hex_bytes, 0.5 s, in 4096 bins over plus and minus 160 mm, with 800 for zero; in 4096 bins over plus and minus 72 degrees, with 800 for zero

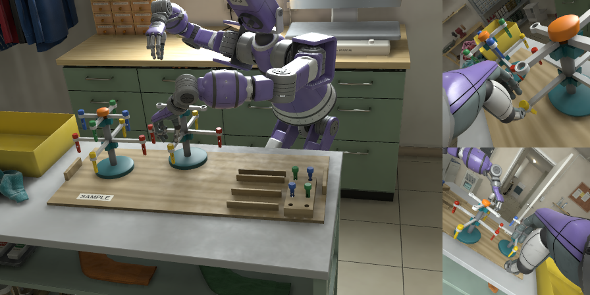R -296 629 1920, -6 93 -37, -16 -38 -91, 46, tips 15 16 124, 24 77 125, 6 77 125, -10 40 66. L -233 765 1489, 1 100 6, 88 1 -47, 26, tips 14 -26 124, 24 -67 125, 6 -67 125, -10 -40 66. Base. Camera 934, -4 48 88, 100 9 0

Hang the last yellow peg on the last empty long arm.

8008008008008008008668008008008008008008008008008008008007F67F98DE7E87F480FBBD800800800800800800800800800800800800800800800
